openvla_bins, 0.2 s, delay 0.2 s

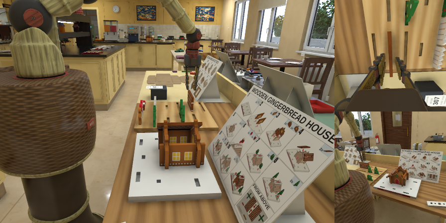R 139 -147 1249, -1 94 35, -100 1 -4, 27. Base. Camera 445, 1 -94 -35

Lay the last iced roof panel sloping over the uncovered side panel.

127 148 135 128 128 128 53 128 128 128
